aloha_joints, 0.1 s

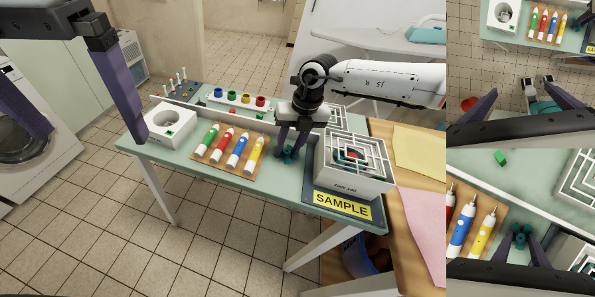R joints 95 28 -107 76 -82 77 -134, 548 -174 873, 0 0 -100, 0 -100 0, 42. L joints 145 48 -107 116 133 -97 66, 317 195 1153, 0 0 -100, 0 -100 0, 128. Torso joints 357. Base. Camera 148 5 1323, 66 4 -75, 7 -100 0
[2.527, 0.839, -1.863, 2.030, 2.319, -1.700, 1.146, 1.00, 1.658, 0.494, -1.876, 1.330, -1.430, 1.337, -2.333, 0.33, 0.357, 0.000, 0.000, 0.000]

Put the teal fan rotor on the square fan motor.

[2.527, 0.840, -1.863, 2.030, 2.319, -1.700, 1.146, 1.00, 1.658, 0.495, -1.876, 1.333, -1.432, 1.335, -2.331, 0.02, 0.357, 0.000, 0.000, 0.000]
